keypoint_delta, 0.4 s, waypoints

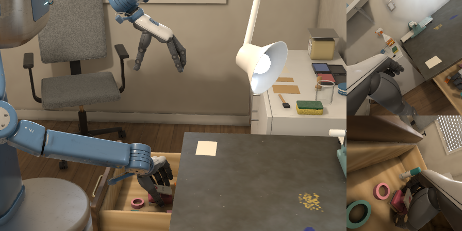R -68 1032 1447, 38 92 6, -14 0 99, 73, tips 21 21 176, 30 120 178, 5 112 178, -17 112 173, -39 115 155. L -64 641 1711, 0 100 0, -100 0 9, 136, tips 21 16 175, 30 -149 177, 6 -149 178, -18 -150 173, -40 -147 146. Camera 1637, -1 44 90, 100 2 0

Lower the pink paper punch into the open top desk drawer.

R501428501500500503501501494t500498500i500493500m500502500r500502500l500501500 L499500500501499500501499500
